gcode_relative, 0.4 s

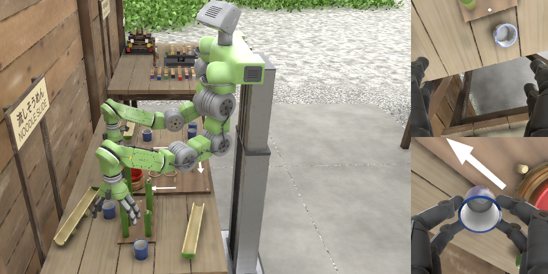R 540 -127 110, 1 0 -100, -64 77 -1, 40, tips 19 -27 146, 18 29 146, -18 29 146, -18 -28 147. L 453 458 208, 0 0 -100, -95 30 0, 126, tips 18 74 147, 18 -74 147, -18 -74 147, -18 74 147. Base. Camera 253 1528 1086, -9 -88 -47, -100 8 3

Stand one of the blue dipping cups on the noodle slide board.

T1 G91 G1 X-22.4 Y13.7 Z-1.3 A0.0 B0.0 C0.0 S25.4
